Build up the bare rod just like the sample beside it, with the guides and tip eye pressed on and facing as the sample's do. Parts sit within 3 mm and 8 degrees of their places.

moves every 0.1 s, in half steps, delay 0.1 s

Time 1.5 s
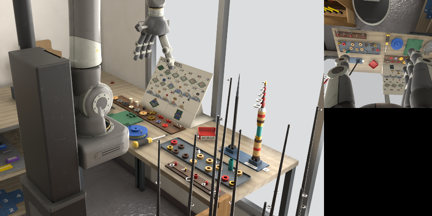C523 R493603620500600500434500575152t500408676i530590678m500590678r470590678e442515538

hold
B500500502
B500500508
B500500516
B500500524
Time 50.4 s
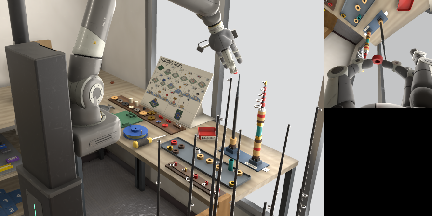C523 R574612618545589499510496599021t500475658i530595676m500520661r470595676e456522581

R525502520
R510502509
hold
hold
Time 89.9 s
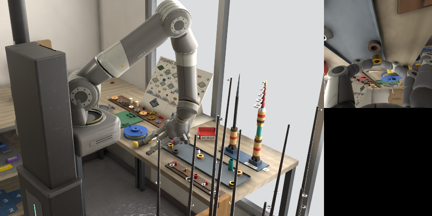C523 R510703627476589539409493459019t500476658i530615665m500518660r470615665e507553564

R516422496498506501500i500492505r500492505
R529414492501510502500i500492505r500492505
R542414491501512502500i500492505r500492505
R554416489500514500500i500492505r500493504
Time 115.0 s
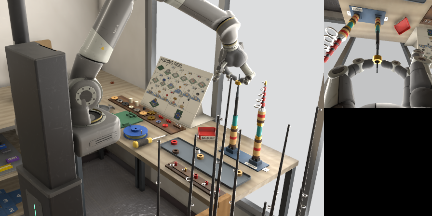C523 R579628623531589533430498572018t500477658i530602674m500518660r470595676e473525569

R500576500
R499580498e528520521
R499584498
R500582500
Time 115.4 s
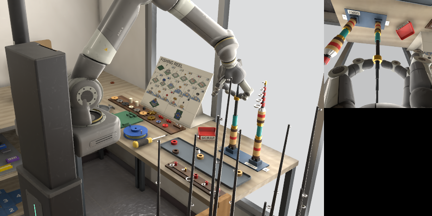C523 R579645623531589533430498572018t500477658i530602674m500518660r470595676e479529573

R500574500
R500556500
R500536500
R498516501
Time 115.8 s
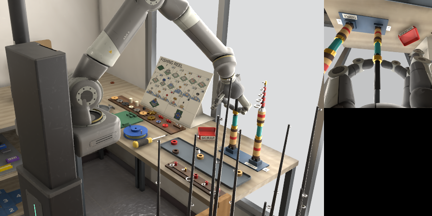C523 R580660623531589533430498572018t500477658i530602674m500518660r470595676e486535575

hold
hold
R500500500
Rt500504498i500505497m500493497
Rt500501499i500502499m500498499
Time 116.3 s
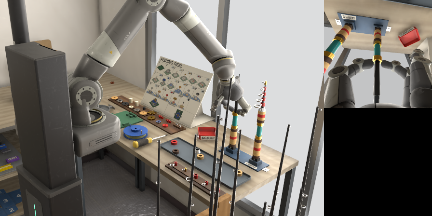C523 R579661623531589533430498572018t500477658i530602674m500518660r470595676e487536575

Rt500499500i500501500m500501500
Rt500498500m500502500
Rt500496500m500504500
Rt500494500i500507495m500508500r500510495
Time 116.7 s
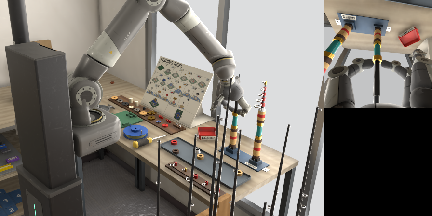C523 R579661623531589533430498572019t500476658i530603674m500518660r470595676e487536575

Rt500496500i500513491r500517491
Ri500517488r500519489
Ri500514490r500516489
Ri500510492r500512491
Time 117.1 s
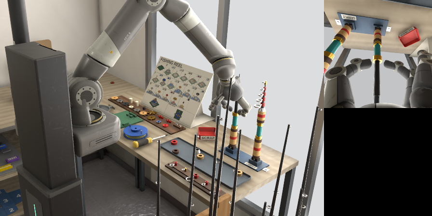C523 R579661623531589533430498572030t500472658i530610668m500525660r470606671e487536575

Ri500506495r500510491
Ri500504496r500507494
R498498496
R485494485i500502498r500503498
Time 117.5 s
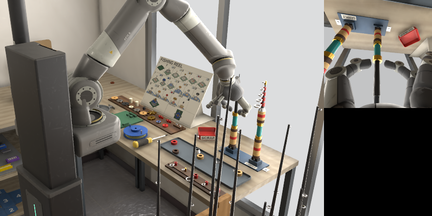C523 R579661623531589533430498572032t500471658i530622659m500526660r470621660e487536575

R468490470i500505496
R448490458i500505496
R434496456
R424516473501496502500i500500499e476478458
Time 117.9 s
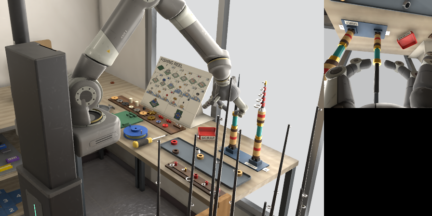C523 R573660618532589533430498572032t500471658i530624657m500526660r470625657e482531571

R418538490501492502500e495490461
R418552501502492504500i500502498
R417556508502492504500
R417558508503492501500
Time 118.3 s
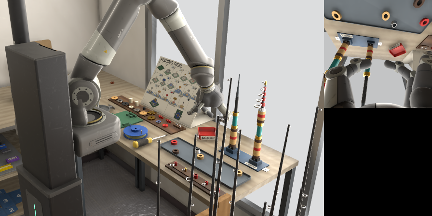C523 R555666614529589535427497569032t500471658i530620661m500526660r470625657e479528563

R419558507503492501500
R419558507502492504500
R418556510502492504500
R416556511503492503500e562558436
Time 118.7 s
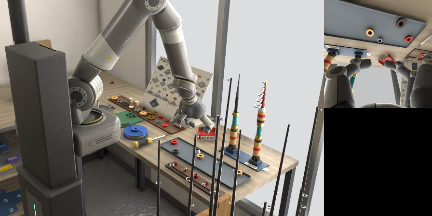C523 R539678616527589537424496565032t500471658i530623659m500526660r470625657e489533549

R421556508503492503500e564564450
R432560508503492501500
R447560509501494502500
R469554504501496502500e551572477
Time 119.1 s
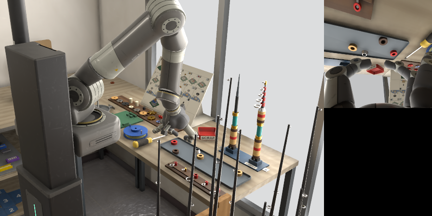C523 R520692619523589540420494560032t500471658i530623659m500526660r470625657e503548538

R486542502e541564473
R496522500
hold
R500500500
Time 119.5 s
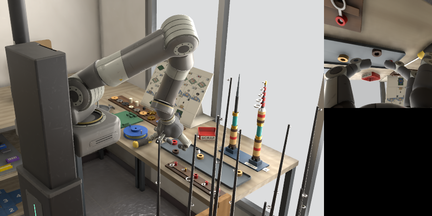C523 R516701619521589540419493558032t500471658i530623659m500526660r470625657e512560533

hold
R502502499
R500514500
R500524500
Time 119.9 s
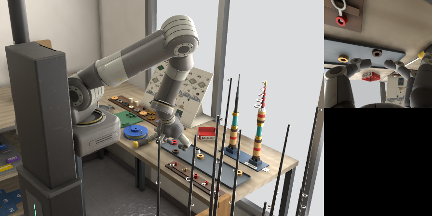C523 R516701619522589540419493558032t500471658i530623659m500526660r470625657e512561533

R500528500
R501524497e516538487
R499514498
hold
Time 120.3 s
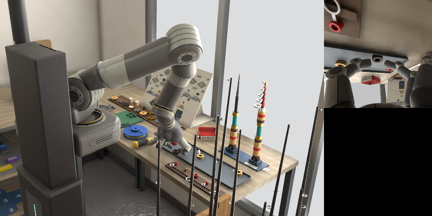C523 R516707619521589540419493558032t500471658i530623659m500526660r470625657e515568532

hold
Rt500504500i500502498m500496500
Rt500505500m500495500
Rm500495500
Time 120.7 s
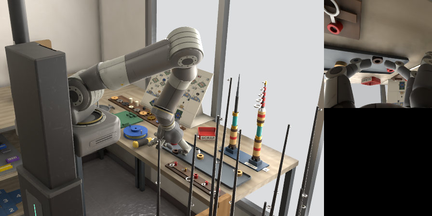C523 R516707619522589540419493558031t500472658i530623659m500526660r470625657e516569531

Rt500504500i500502498m500495500
Rt500503500m500495500
Rt500499500m500498500
Rt500500499i500502498m500497498r500499501
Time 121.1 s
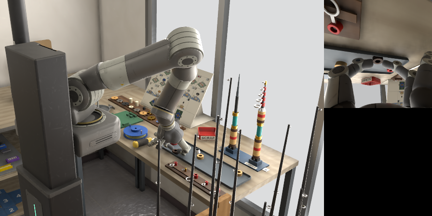C523 R516707619522589540419493558021t500476658i530622660m500520661r470625657e516569531

Rt500501498i500499501m500495497r500496503
R500498500t500503497i500495504m500493496r500492507
R500484500i500492506m500494497r500492507
R500466500t500506498i500491507m500492497r500492506
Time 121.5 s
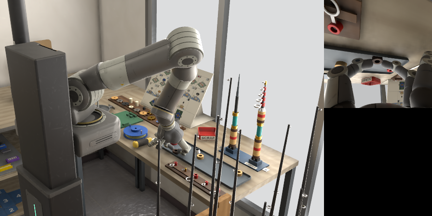C523 R516707619522589540419493558021t500475658i530620661m500519660r470622659e516568531

R503446501i500492506r500492506
R509430501i500492505r500492506
R519420499i500496503r500492505
R529418497i500497502
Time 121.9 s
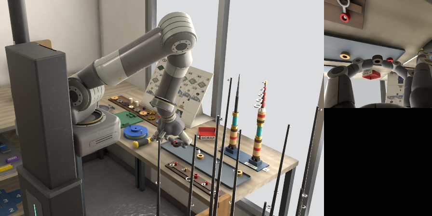C523 R517696619522589540419493558020t500476658i530610669m500520660r470612667e508555532

R535424496i500496502r500497502
R538434497i500499501r500495502
R538442497i500499501r500495503
R533450497i500497501r500497502
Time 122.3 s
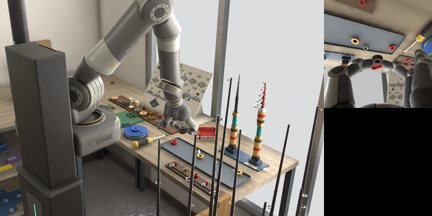C523 R524679618522589540419493558020t500476658i530605672m500520661r470606671e489535541

R530456499i500499500r500496502
R528458499i500502499r500498501
R530452499r500499500
R539436495r500499500
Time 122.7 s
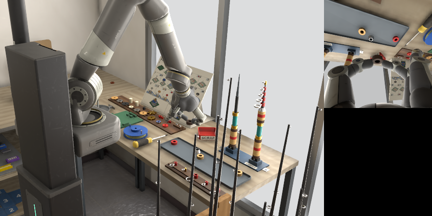C523 R531669618521589541419493558020t500476658i530601675m500520661r470600675e474525555

R550422495
R553418493r500497501
R554416495r500496501
R554416495
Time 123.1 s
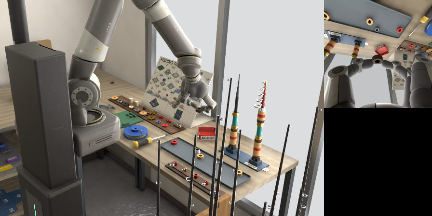C523 R541653617521589541419493558020t500476658i530606672m500520661r470598675e463520560

R554416495
R554416495
R554418495
R555418497
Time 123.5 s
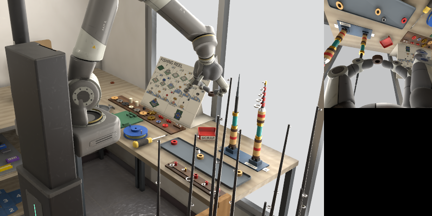C523 R553634615521589540419493558020t500476658i530606672m500520661r470595676e459519560

R556420501
R559430508
R563444517
R566466529
